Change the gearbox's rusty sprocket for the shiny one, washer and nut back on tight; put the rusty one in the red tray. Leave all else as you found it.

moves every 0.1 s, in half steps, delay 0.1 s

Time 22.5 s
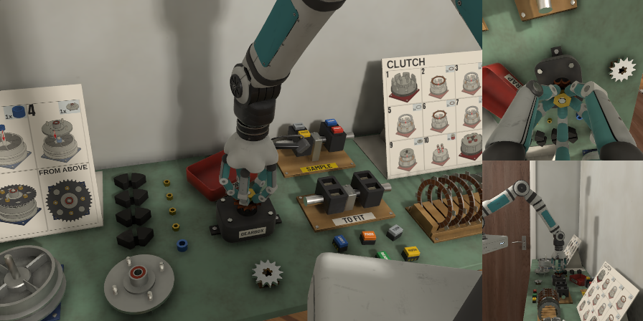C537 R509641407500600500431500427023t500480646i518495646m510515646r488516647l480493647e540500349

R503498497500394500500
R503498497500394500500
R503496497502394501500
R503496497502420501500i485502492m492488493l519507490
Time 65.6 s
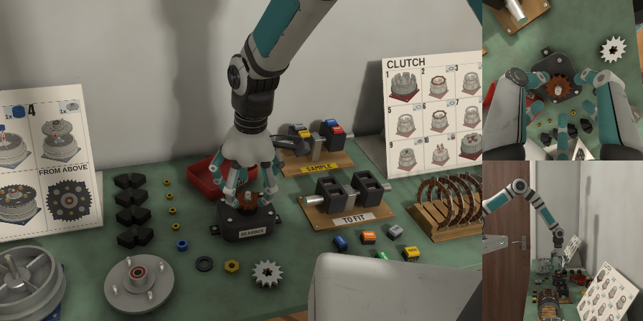C537 R508637406500600499409499459075t500452647i541486646m526536647r474536647l458487646e541497346

R507512505502504501500t500505500
R504512500t500504501i503499501
R503518497t500502499i497501499m498497499r502497499l503501499
R503522499t500501500i501500500m500501500r499501500l499500500
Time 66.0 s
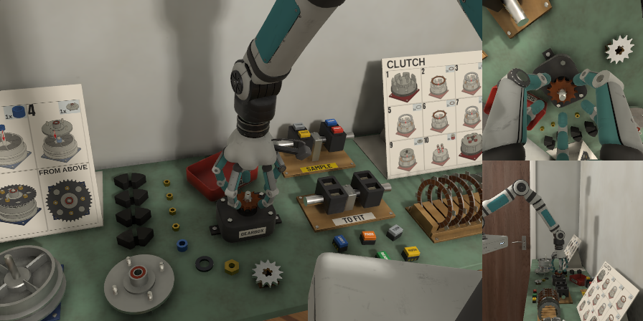C537 R509640407499600500408499461069t500456647i540487646m525534647r475534647l460487646e541499348

R503520499r499501500
R501514498
R501508498m501501500
R501502498
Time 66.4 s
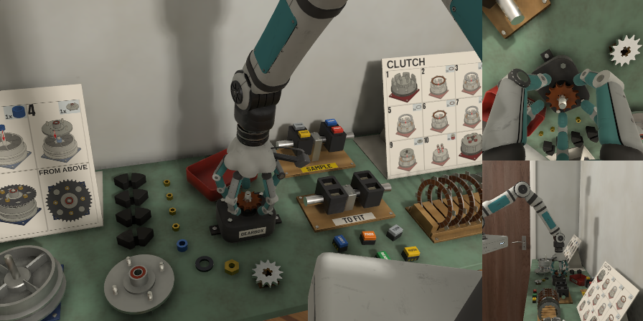C537 R509644407499600500408499461069t500457646i540487646m525535646r475535647l459487646e540502350

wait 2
Rt500503500i497501500m498497500r502497500l503501500
Rt500507500i494502500m496495500r504494500l506502500
Rt500510500i491503500m494492500r506492500l509503500
Rt500511500i490504500m494491500r507491500l510503500
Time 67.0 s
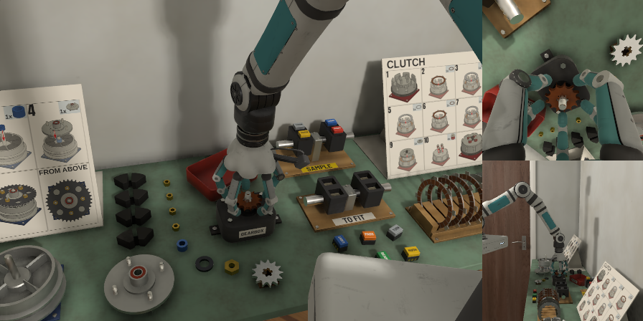C537 R509645407499600500408499461065t500460646i538487646m524533646r476533647l461488646e540502350

Rt500511500i489504500m493490500r507490500l511503500
Rt500503499i496501499m498496499r503496498l503501499
Rt500509495i487504494m492489494r508488493l512504494
Rt500516492i478507489m487481488r514481488l521506489
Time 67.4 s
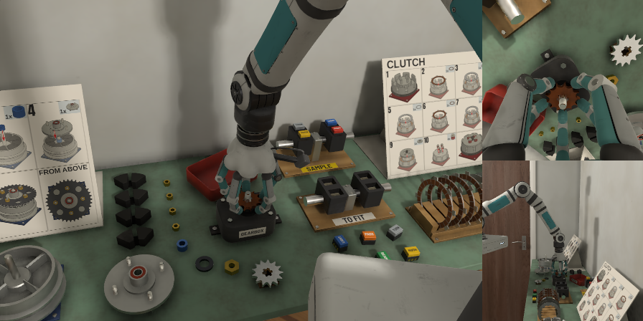C537 R509644407499600500408499461054t500465648i534489648m521529648r480528648l467489648e540502350

Rt500518492i476508488m485480488r515479488l523507489
Rm486480489
Ri477507489r514481489
Ri477506489
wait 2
R503494499
R503486499
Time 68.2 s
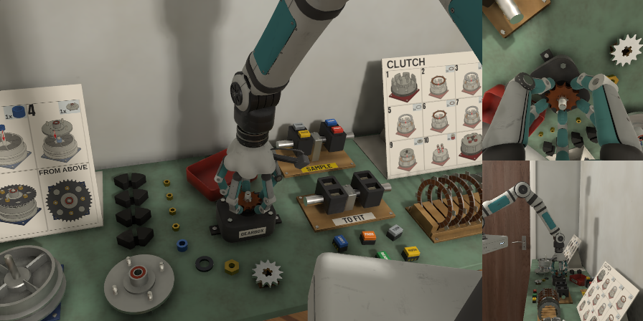C537 R509645407499600500408499461052t500465647i533490646m520528646r480527646l468489646e540502351

R503480497
R503472497
R501466498
R497462507
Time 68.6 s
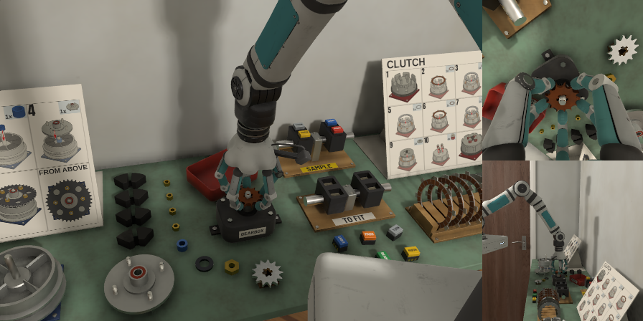C537 R509641407499600500408499461052t500465647i533490646m520528646r480527646l468489646e541500349

R491458525
R485462550
R477474577t500518492i476505489m487480489
R472488593
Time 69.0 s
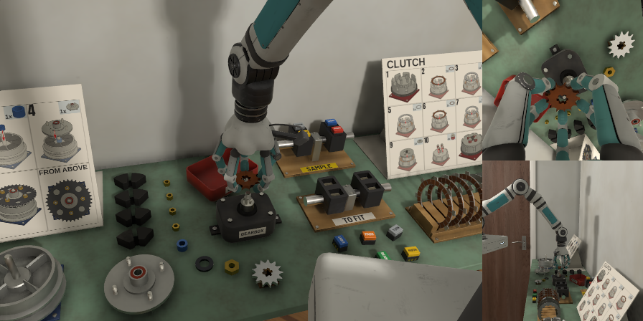C537 R507633413499600500408499461052t500465647i533490646m520528646r480527646l468489646e541499348

R468496597
R469508591500500500500
R473524586
R479538567
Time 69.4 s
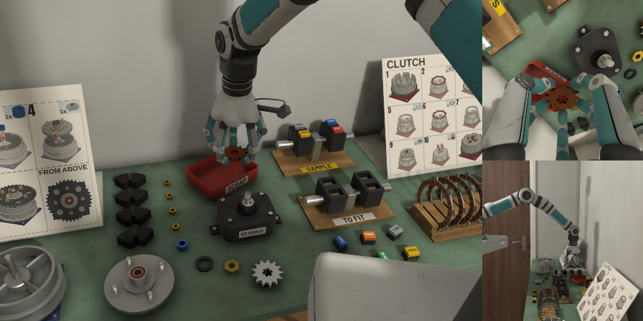C537 R500633433500600499408499461052t500465646i533489646m520527646r480527646l468490646e539513358

R489546541
R495540517
R498526504
R501512498
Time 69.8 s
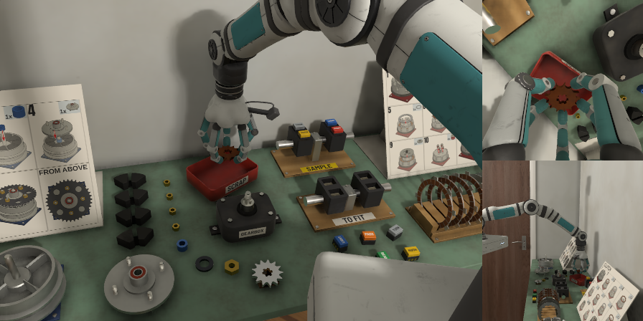C537 R497642444500600499408499461052t500465646i533489646m520527646r480527646l468490646e536530364

R502504496
hold
R503498499
R503498499
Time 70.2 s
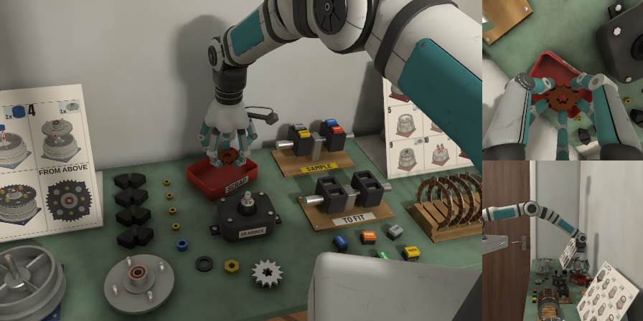C537 R496644444500600500408499461052t500465646i533489646m520527646r480527646l468490646e536531364

hold
hold
Ri507498501m492488495r509488495l514504495
Ri510497503
Ri510497502m491488494l513504495
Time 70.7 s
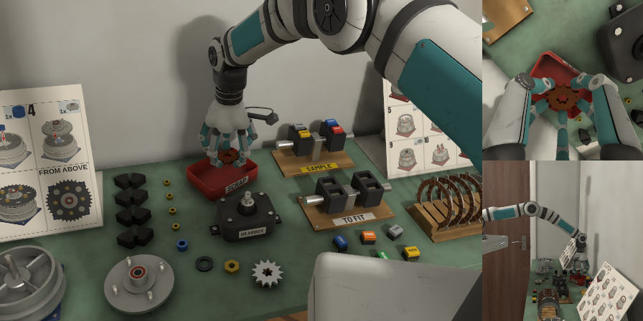C537 R497645444500600500408499461052t500466646i534489647m520527646r481527646l468490646e536532364

Rt500517493i510496502m488487493r507487495
Ri510497501r506487495l511503496
Rt500516493i510497501m491491496r505489496
Ri510497501l510503496
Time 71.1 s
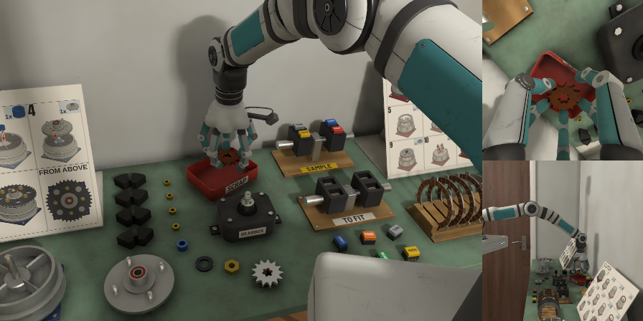C537 R497645444500600500408499461053t500466646i546485649m522528647r482528646l469490645e536532364

Ri510497500r505489496
hold
hold
hold
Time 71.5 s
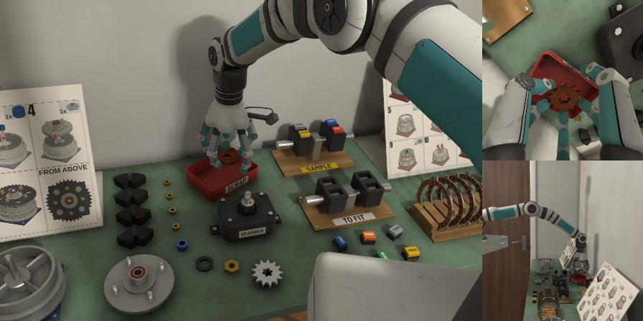C537 R497645444500600500408499461053t500467646i557482650m522529647r482529647l470491645e536532364

R502508496
R500522496
R499540497
R499548497
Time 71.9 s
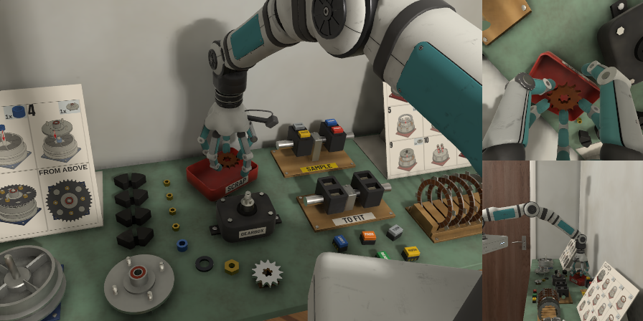C537 R496647444500600500408499461053t500467646i558481650m522530647r482529647l470491645e536533364

R502550496
R502540496
R502528496
R501516498
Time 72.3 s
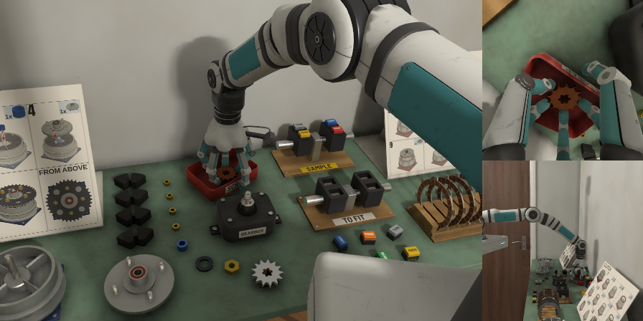C537 R496658444500600500408499461053t500467645i558481650m522530647r482529647l470491645e535542366

R501508498
R501502498
hold
hold
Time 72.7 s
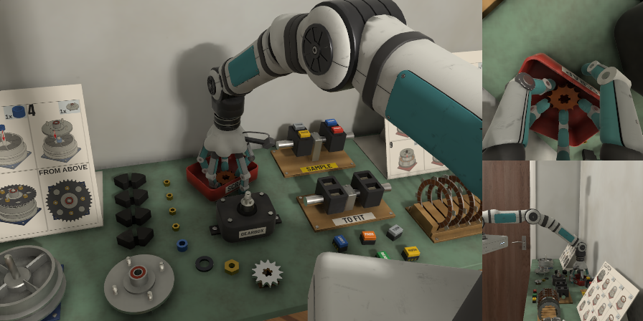C537 R496660444499600500408499461053t500467645i558481650m522529647r482529647l470491645e535544366

Rt500490500i503499498m504505500r497504499l495498499
Rt500491500l496499499
Rt500491499l496499499
Rt500495500i499500499m504506500r496506500l494499500
Rt500501500i498501499m505507501r497504501l497499501
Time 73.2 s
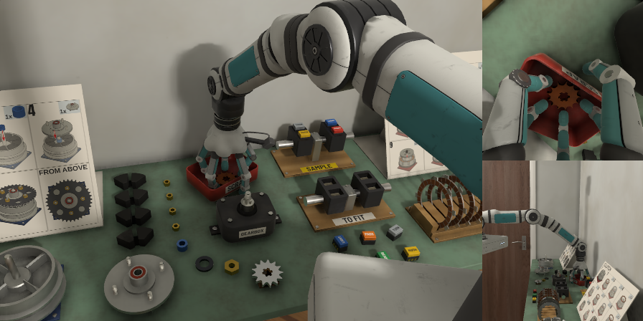C537 R496661444499600500408499461063t500459645i561480648m525532647r480532646l466489644e535544366

Rt500503501m505507501
hold
Rm501502501l501500500
Rt500501500m498498502
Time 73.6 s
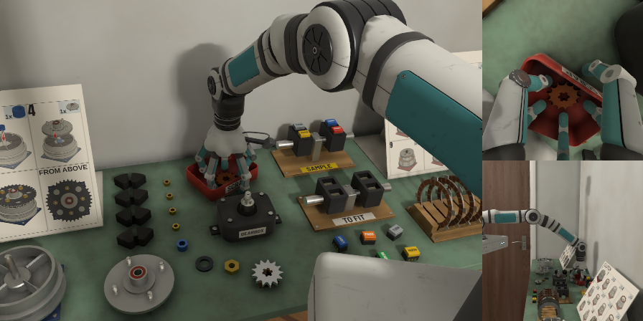C537 R496660444499600500408499461070t500460646i559481647m528538647r477535646l463488645e535544366

Rm497497501
Rm497496501
R503502499m495494500
Rm495493499
R503498497m495493498
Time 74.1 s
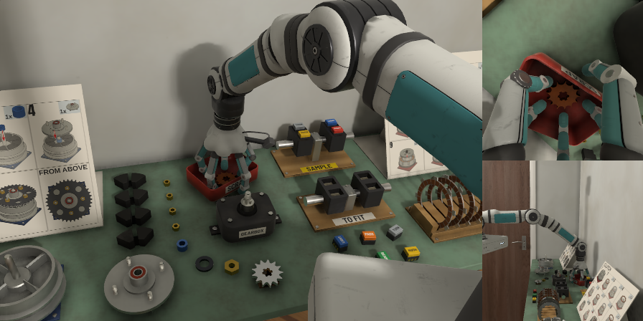C537 R496660444499600499408499461068t500461646i559481647m527535648r477535647l464489645e535544366

R503494497m497496498
R503484499m500501498
R501474498t500498500m503505500r499499500l500500501
R501466498t500497501m504506501
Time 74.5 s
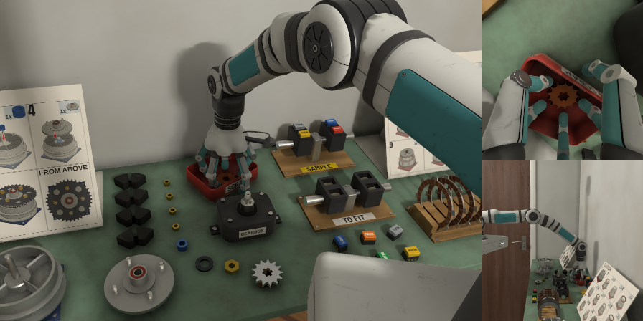C537 R496659444499600499408499461063t500461646i559481647m522530646r477535647l464489645e535543366

R502460496m503505501
R503446497r499500500
R503440497t500499500
R503458499
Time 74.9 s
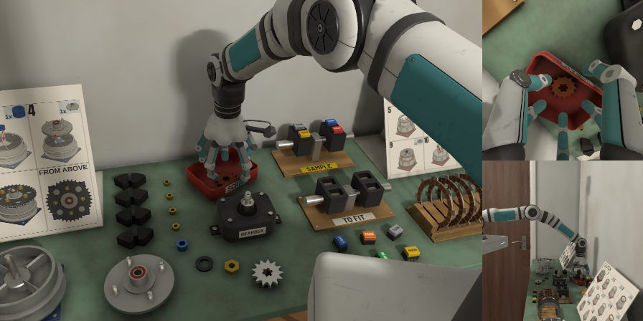C537 R496651444499600500408499461069t500458647i559481647m526535647r476535647l464489646e536536365

R501484498
hold
hold
R503480493500504500500t500498500i484505500r499501500l494498501
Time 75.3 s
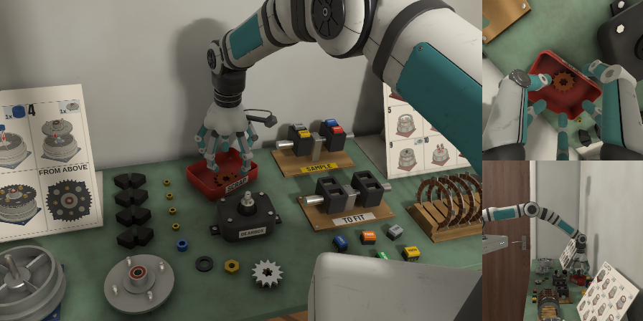C537 R496646444499600500408499461070t500457647i559481647m526536647r475535647l464489646e536533364

R506462485500510500500
R513448466500514500500
R520448439500514500500l498499500
R528460416500516500500
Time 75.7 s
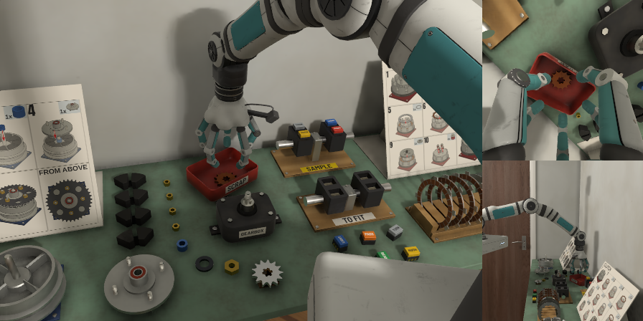C537 R497640441500600500406500467072t500456647i545486647m526536647r474536647l459487647e537525362

R532480403500518500500
R534494397500520500500
R535496395498520499500
R535498395498520499500
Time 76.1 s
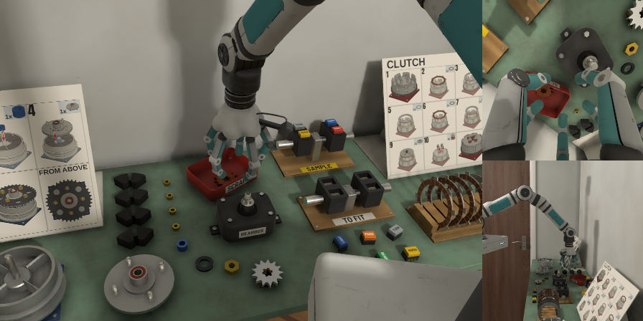C537 R503635421499600501402499480073t500456647i543486647m526536647r474536647l458487647e540505353

R534498397498520499500
R534498397498520499500
R534498397498520499500
R533502396500520500500
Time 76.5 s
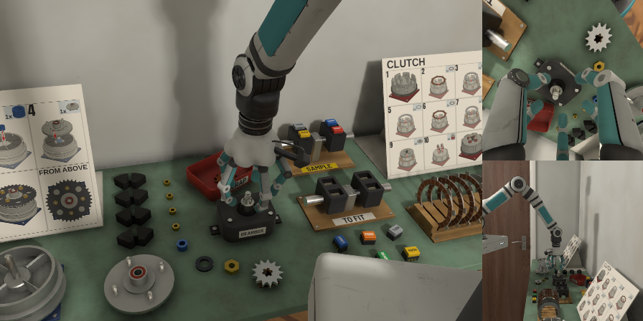C537 R510635400500600500400500495073t500456647i543486647m526536647r474536647l458486647e542493343

R534510399500518500500
R531530409498516499500
R525548424498516499500
R517556451498514499500
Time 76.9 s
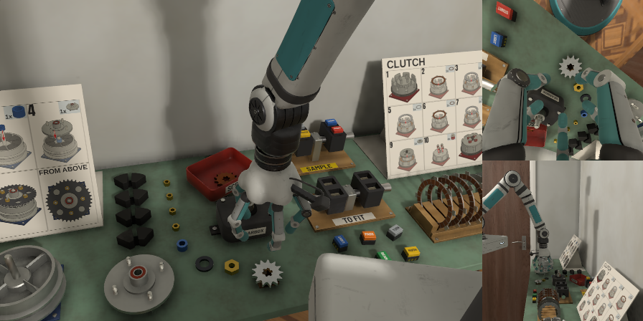C537 R517638379500600501400500509073t500455647i543486647m526536647r474536647l458486647e543486336

R509554475500510500500
R504540491500506500500
R502522496
R503508499
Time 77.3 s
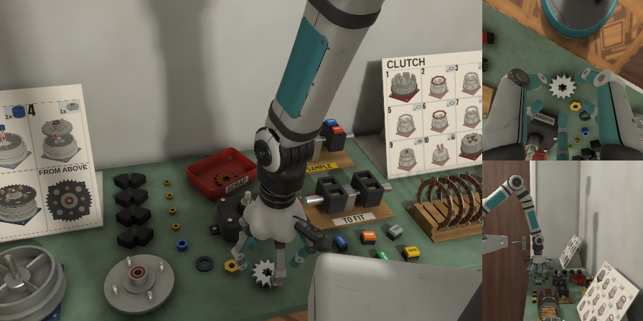C537 R519649372500600500401500517073t500455647i543486647m526536647r474536647l458486647e539492340

R503502499
R501500498
R501500498
hold
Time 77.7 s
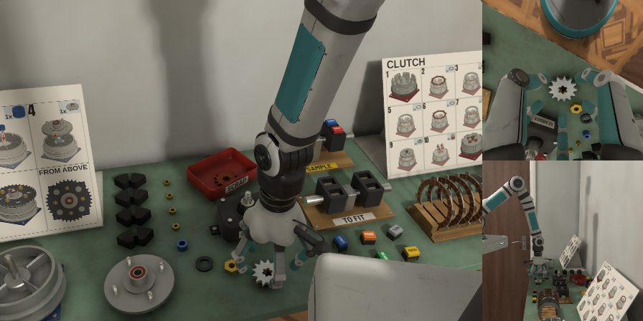C537 R519651372500600500401500517073t500455647i543486647m526536647r474536647l458486647e539493341

hold
hold
R501508498
R501520498
R501528498
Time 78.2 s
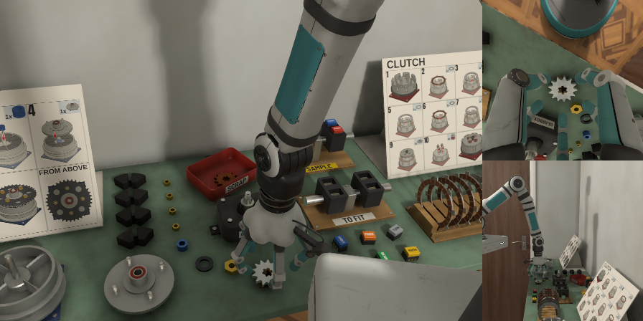C537 R519651372500600500401500517073t500455647i543486647m526536647r474536647l458486647e539493342

R499530497
R501524498
R501516498
R501508498
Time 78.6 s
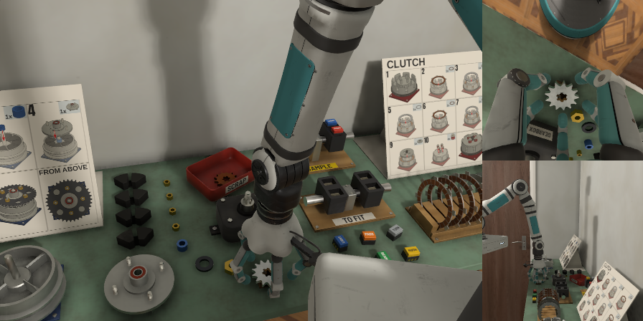C537 R519658372500600500401500517073t500455647i543486647m526536647r474536647l458486647e536498345

hold
R503500499
hold
hold
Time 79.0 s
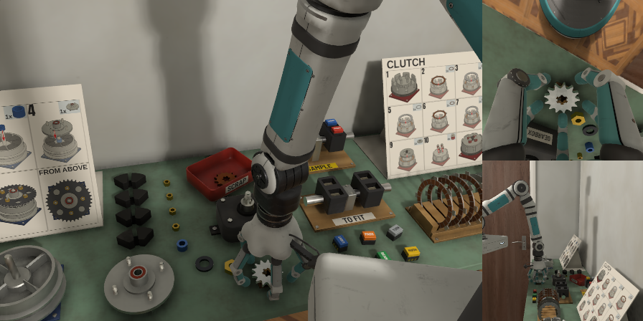C537 R519659372500600500401500517073t500455647i543486647m526536647r474536647l458486647e536499346

hold
Rt500503500i496501500m498497500r502497500l504501500
Rt500507500i493502500m495494500r504494500l507502500
Rt500510500i490503500m494491500r506492500l510503500
Rt500511500i489504500m493490500r507491500l511504500
Rt500511500i488504500m493490500r507490500l512504500
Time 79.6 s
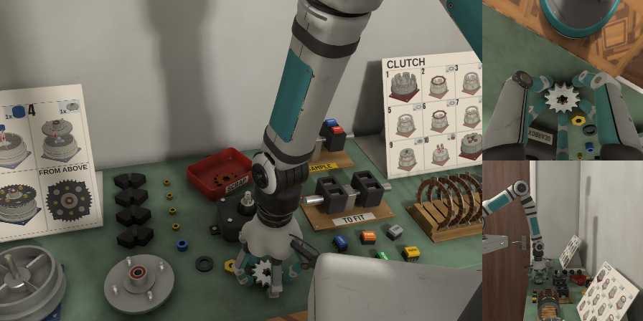C537 R519659372500600500401500517058t500463647i536488647m522530647r478530647l465489647e536499346

Rt500502499i496501498m497496498r502497498l504501498
Rt500508496i488504494m492489494r507489494l513504494
Rt500514493i480506490m486482489r512482490l521507489
Rt500517492i478507489m485480488r513481489l524508488
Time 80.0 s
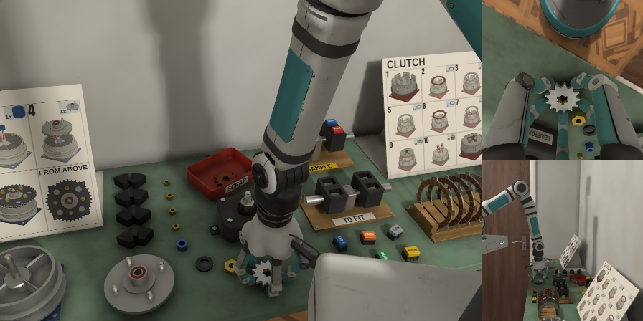C537 R519659372500600500401500517053t500465647i533489647m520528647r480528646l467489647e536499346

Rt500516493m486481489r513481490
Ri479507490
Rl523507489
hold
R501496498
R501494498
R502488496
R502482496
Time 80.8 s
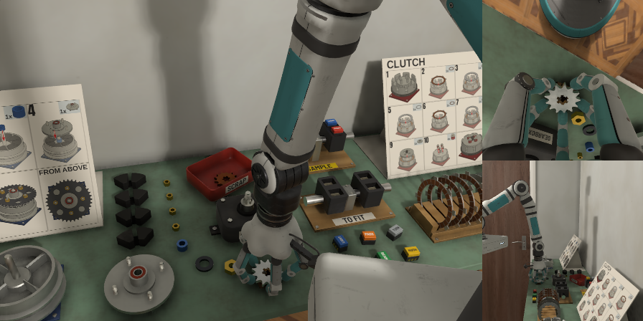C537 R518659372500600500401500517052t500466646i532489646m520527646r480528646l467490647e536499346

R503470499
R502456501
R500438504
R497420512
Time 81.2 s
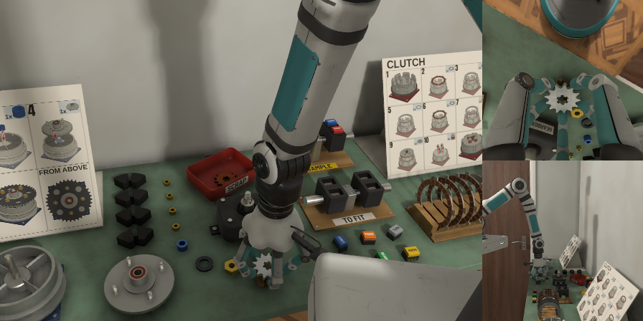C537 R519653372500600500401500517052t500466646i532489646m520527646r480528646l467490647e538495343

R492414529i479507491m486482490r512481490l524506489
R487420549
R482440571
R477464586
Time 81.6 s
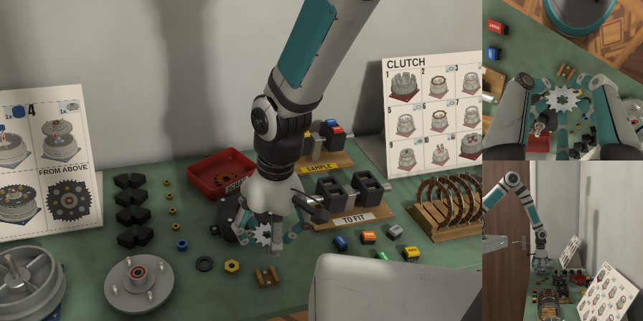C537 R517636378500600500401500517052t500466646i532490646m520527646r480528646l467489647e544485335

R475486592
R474500593
R478510580
R485518559502498501500
